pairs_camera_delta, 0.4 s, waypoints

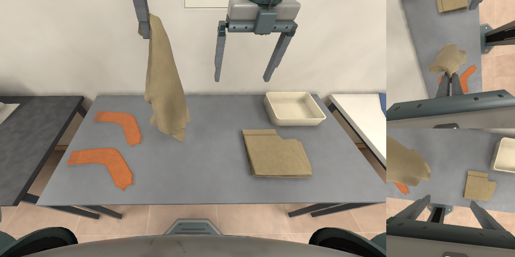R 137 -147 424, 0 61 80, 100 0 0, 128. L -130 -273 430, 0 60 80, 0 80 -60, 7. Base. Head 0 53. Camera 1528, 0 -60 -80

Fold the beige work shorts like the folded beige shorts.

R: position x=+0 y=-25 z=-33 | L: position x=+0 y=-26 z=-34 rotation rx=+0.0 ry=+0.1 rz=-0.1 grip=-1 | base forward=+0 left=+0 turn_left=+0.0
